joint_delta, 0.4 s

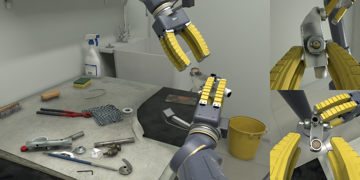R joints 89 22 -97 96 161 -102 138, 441 -10 316, -63 19 -75, 53 82 -23, 52. L joints 43 47 -93 112 9 50 98, 370 22 254, 0 -94 35, -1 35 94, 38. Camera 311 674 493, 39 -85 -36, -91 -42 1

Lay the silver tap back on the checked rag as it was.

R478496489510467521500499 L499499501500500502498490
